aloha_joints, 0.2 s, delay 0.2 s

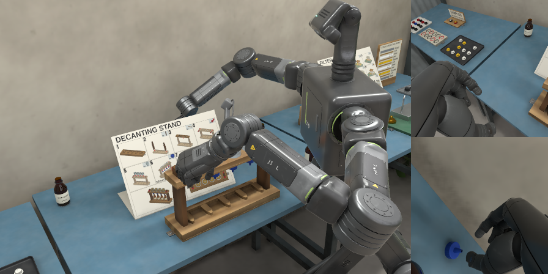R joints 91 59 -122 79 55 -81 83, 438 -565 79, -41 -23 -88, 50 -87 0, 12, tips 15 27 125, 15 66 126, 6 43 74, -10 40 66, -22 39 59. L joints 82 72 -60 119 85 -68 57, 441 236 348, 0 -42 -91, -100 0 0, 30, tips 15 -15 125, 15 -78 126, 7 -44 74, -10 -40 66, -21 -39 60. Torso joints 338. Base. Camera 443 1126 910, -3 -89 -45, -100 6 -4
[1.428, 1.260, -1.043, 2.084, 1.477, -1.195, 0.991, 0.32, 0.015, -0.015, 0.125, 0.015, -0.078, 0.126, 0.007, -0.044, 0.074, -0.010, -0.040, 0.066, -0.021, -0.039, 0.060, 1.594, 1.032, -2.123, 1.373, 0.951, -1.417, 1.451, 0.13, 0.015, 0.027, 0.125, 0.015, 0.066, 0.126, 0.006, 0.043, 0.074, -0.010, 0.040, 0.066, -0.022, 0.039, 0.059, 0.338, 0.000, 0.000, 0.000]

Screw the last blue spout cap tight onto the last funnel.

[1.428, 1.259, -1.043, 2.084, 1.477, -1.195, 0.991, 0.32, 0.015, -0.015, 0.125, 0.015, -0.078, 0.126, 0.007, -0.044, 0.074, -0.010, -0.040, 0.066, -0.021, -0.039, 0.060, 1.566, 1.039, -2.126, 1.373, 0.938, -1.394, 1.469, 0.13, 0.015, 0.028, 0.124, 0.015, 0.066, 0.126, 0.006, 0.043, 0.073, -0.010, 0.040, 0.066, -0.021, 0.040, 0.059, 0.338, 0.000, 0.000, 0.000]
